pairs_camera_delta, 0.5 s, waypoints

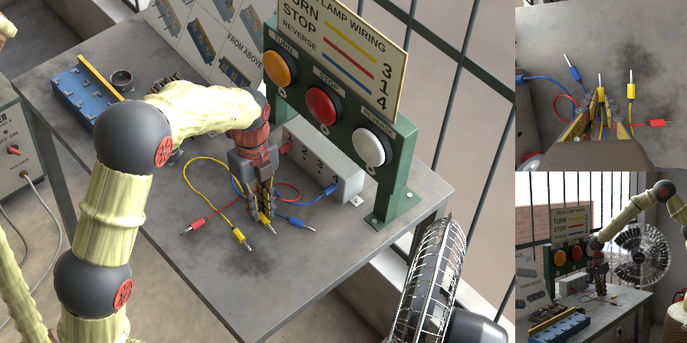R 5 80 1784, 9 71 70, -82 45 -35, 15. Camera 2345, 0 -61 -80

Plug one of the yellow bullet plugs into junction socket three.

position x=-7 y=+1 z=-28 rotation rx=+3.4 ry=-0.6 rz=-5.1 grip=-15
